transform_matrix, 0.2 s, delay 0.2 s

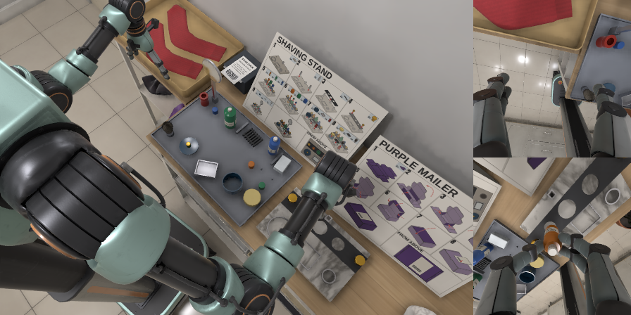R 415 -447 167, -2 -1 -100, -80 -60 2, 20, tips 0 -20 144, 12 17 146, -12 17 146. L 492 231 188, 0 0 -100, 0 -100 0, 126, tips 0 75 145, 12 -74 147, -12 -74 147. Base. Camera 94 -440 1032, 33 25 -91, 61 -79 0
right matrix: 0.597 -0.802 -0.021 0.415 -0.802 -0.597 -0.005 -0.447 -0.009 0.020 -1.000 0.167; gripper: 0.020; thumb: 0.000 -0.020 0.144; index: 0.012 0.017 0.146; middle: -0.012 0.017 0.146
left matrix: 1.000 0.000 -0.003 0.492 0.000 -1.000 0.001 0.231 -0.003 -0.001 -1.000 0.188; gripper: 0.126; thumb: 0.000 0.075 0.145; index: 0.012 -0.074 0.147; middle: -0.012 -0.074 0.147
base: 0.000 0.000 0.000

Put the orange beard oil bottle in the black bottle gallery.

right matrix: 0.592 -0.806 -0.019 0.419 -0.806 -0.592 -0.013 -0.448 -0.001 0.023 -1.000 0.164; gripper: 0.005; thumb: 0.000 0.004 0.133; index: 0.012 -0.001 0.138; middle: -0.012 -0.003 0.138
left matrix: 1.000 0.000 -0.002 0.491 0.000 -1.000 0.000 0.230 -0.002 0.000 -1.000 0.189
